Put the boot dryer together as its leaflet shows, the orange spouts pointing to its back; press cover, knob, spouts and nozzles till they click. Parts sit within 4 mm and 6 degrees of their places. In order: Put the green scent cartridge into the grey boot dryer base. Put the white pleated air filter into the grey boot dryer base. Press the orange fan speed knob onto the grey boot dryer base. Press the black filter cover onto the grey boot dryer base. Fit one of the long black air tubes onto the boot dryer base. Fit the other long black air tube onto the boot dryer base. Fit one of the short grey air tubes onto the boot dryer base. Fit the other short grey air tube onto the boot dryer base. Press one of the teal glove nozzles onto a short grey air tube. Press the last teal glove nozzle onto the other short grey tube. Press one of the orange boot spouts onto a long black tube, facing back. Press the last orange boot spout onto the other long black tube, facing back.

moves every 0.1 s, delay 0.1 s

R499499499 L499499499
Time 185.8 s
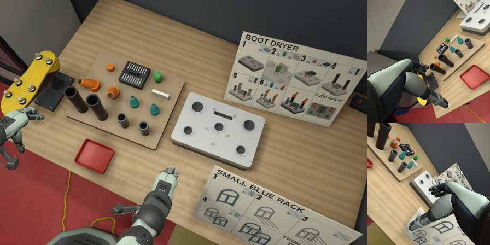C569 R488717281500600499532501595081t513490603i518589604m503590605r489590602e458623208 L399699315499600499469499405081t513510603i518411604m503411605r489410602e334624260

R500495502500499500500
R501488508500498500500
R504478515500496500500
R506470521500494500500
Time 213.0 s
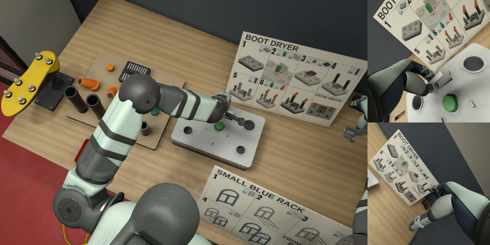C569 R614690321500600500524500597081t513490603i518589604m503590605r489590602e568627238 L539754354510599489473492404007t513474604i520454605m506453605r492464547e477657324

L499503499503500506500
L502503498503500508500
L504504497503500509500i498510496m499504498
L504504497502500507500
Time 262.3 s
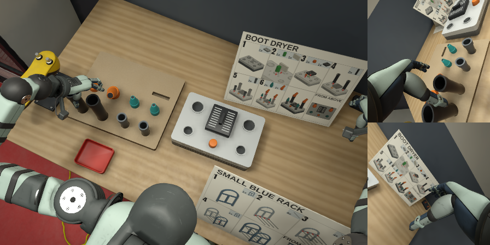C569 R614689321500600500524500597081t513490603i518589604m503590605r489590602e568627239 L426732358500600500425500434081t513509603i520412605m505412605r492466555e369689289

L500499499e501484496
Le501484496
Le502481496
Le502479495
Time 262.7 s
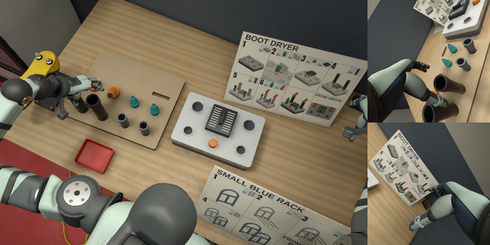C569 R614689321500600500524500597081t513490603i518589604m503590605r489590602e568627239 L425732358500600500425500434081t513509603i520412605m505412605r492466555e369682287

L500498499e504478497
Le504479497
Le506477498
Le508474498
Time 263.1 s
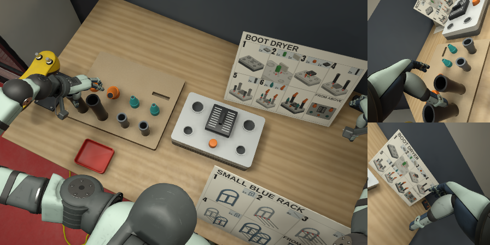C569 R614689321500600500524500597081t513490603i518589604m503590605r489590602e568627239 L425732358501600500425500434081t513509603i520412605m505412605r492466555e370673285

Le510473499
Le511473499
L501499499e513472501
Le515472503
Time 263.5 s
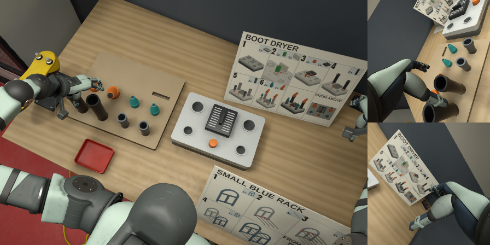C569 R614689321500600500524500597081t513490603i518589604m503590605r489590602e568627239 L425732358501600500425500434081t513509603i520412605m505412605r492466555e374661284

Le517472504
Le519473505
L500499499500501501500e521474507
Le522476508
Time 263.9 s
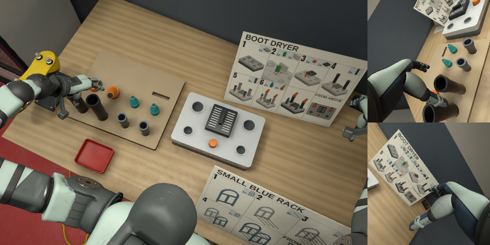C569 R614689321500600500524500597081t513490603i518589604m503590605r489590602e568627239 L425732358501600500425500434081t513509603i520412605m505412605r492466555e381649285

L501499499501500500500e518482507
hold
hold
hold
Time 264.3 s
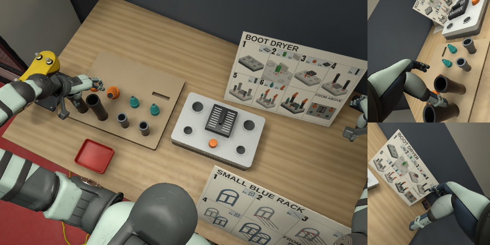C569 R614689321500600500524500597081t513490603i518589604m503590605r489590602e568627239 L426732358500600500425500434081t513509603i520412605m505412605r492466555e388642287

L500505498t500493501i500502500m500502500
L501512498t500490501i500506501m500506500
L501516499t500487501i500509500m500509500
L501518499t500488500i500510500m500511500
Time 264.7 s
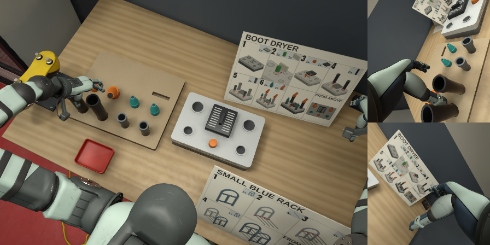C569 R614689321500600500524500597081t513490603i518589604m503590605r489590602e568627239 L426734357500600500425500434077t513504604i520415605m505414605r492466555e387643288

L500517499t500488500i500510500m500511500
L500514498t500488500i500510500m500511500
L500507498t500492500i500511500m500511500
Lt500497500i500504500m500505500
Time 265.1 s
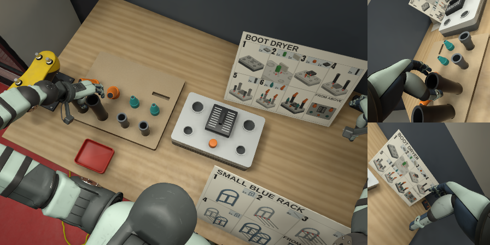C569 R614689321500600500524500597081t513490603i518589604m503590605r489590602e568627239 L426741357500600500425500434050t513490604i520427605m505427605r492466555e385647292

Lt500488498i499503500m500504499r500500499
Lt502472493i499509499m500510498r500500498
Lt504460484i498517496m500518494
Li498519496m500520494r500500498
